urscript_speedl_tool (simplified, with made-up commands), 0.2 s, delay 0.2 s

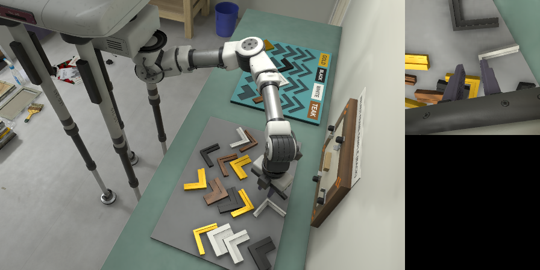R 201 828 432, 1 100 0, 70 0 -71, 26. Base. Camera 896, 0 79 62, 100 0 0

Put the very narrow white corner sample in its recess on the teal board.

speedl(in_tool([-0.039, 0.021, 0.017, 0.00, 0.00, 0.00]), a=5)
rq_move(195)
set_base([0.000, 0.000, 0.00])
